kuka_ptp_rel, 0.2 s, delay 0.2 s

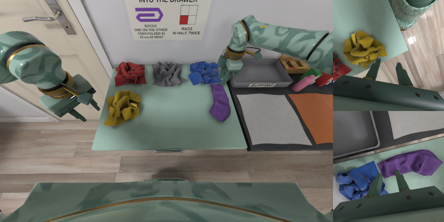R joints 96 35 -100 69 -117 96 -85, 594 -264 828, -7 -2 -100, -100 -1 7, 36. L joints 96 67 -89 135 -128 107 -96, 374 258 902, 0 -1 -100, -77 64 -1, 43. Torso joints 254. Base. Head 0 60. Camera 168 0 1271, 50 0 -87, 0 -100 0

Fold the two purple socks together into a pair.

R: PTP_REL {A1 -1.62, A2 -0.18, A3 0.21, A4 -0.44, A5 -0.37, A6 -1.97, A7 0.84}
R: GRIP(33.3)
